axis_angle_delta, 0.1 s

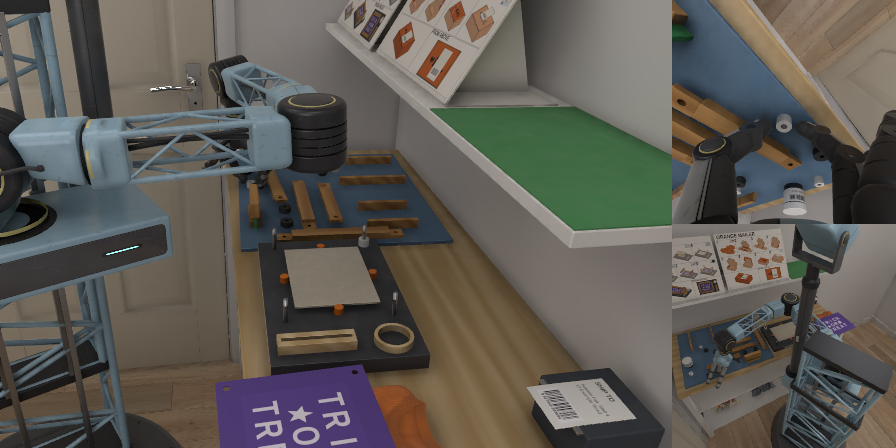R -212 602 34, -6 20 -98, -94 -33 0, 32, tips 0 -29 176, 30 125 157, 0 27 178, -30 122 159. Base. Camera 1039 -95 621, -70 55 -45, 60 80 4

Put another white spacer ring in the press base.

position: 0.1 0.0 -0.1; gripper: 3.0; thumb: 0.0 0.2 0.0; index: 0.0 0.0 0.0; middle: 0.0 -0.2 0.0; ring: 0.0 0.2 -0.2
base: 0.0 0.0 0.0
